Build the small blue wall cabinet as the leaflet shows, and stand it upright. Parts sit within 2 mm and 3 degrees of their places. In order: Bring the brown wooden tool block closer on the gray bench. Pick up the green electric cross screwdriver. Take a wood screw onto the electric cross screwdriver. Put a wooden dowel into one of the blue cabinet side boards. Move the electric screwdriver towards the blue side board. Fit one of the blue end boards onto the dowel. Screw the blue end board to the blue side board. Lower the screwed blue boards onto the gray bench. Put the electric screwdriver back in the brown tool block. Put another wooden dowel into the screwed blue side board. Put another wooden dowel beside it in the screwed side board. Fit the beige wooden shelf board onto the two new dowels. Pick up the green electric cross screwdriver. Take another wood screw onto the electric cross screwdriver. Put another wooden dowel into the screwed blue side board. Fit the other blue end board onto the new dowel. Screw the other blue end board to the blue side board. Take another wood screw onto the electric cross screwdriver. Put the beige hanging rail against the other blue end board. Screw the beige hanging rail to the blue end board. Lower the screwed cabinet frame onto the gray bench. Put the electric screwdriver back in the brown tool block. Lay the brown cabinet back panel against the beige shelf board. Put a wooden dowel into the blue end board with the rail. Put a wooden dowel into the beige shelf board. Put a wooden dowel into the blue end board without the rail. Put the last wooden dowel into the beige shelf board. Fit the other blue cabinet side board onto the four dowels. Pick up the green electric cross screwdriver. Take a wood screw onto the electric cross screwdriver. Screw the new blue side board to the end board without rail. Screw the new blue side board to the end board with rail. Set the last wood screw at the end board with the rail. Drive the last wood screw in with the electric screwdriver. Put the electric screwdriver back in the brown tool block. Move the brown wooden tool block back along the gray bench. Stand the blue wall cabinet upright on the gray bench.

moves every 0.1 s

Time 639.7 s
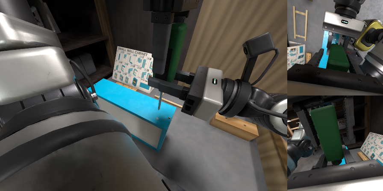C544 R506532300413501550550500587042e602550222 L511522299500600499450499413071e440474314 E550544

R522499486 L475486518
R532500480 L464493531
R539501479500501500500 L463499536
R542502480500502500500 L470501532
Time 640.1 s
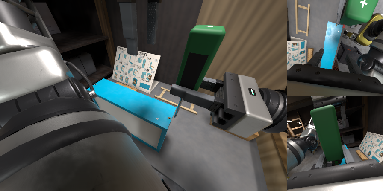C544 R519532293414501551551500586042e606556209 L498519310501600498450499413071e429485319 E550544

R544505485500504500500 L482501521
R546510493500507500500 L493501510
R547514501500509500500 L499500503
R546516507500511500500
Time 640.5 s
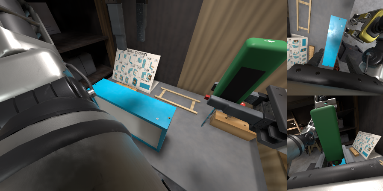C544 R538536289419501559559499581042e606561194 L493519316500600498450499413071e426490322 E550544

R545518511500513500500
R544520514500514500500
R543521517501515500500
R542521518501516500500e497505491
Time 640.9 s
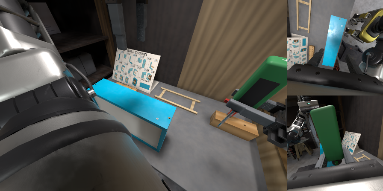C544 R555543294430500572572499570042e604565186 L493519315500600498450499413071e426490321 E550544

R537518516500514500500
R528514513500510500500
R517508508500506500500
R507503504500503500500
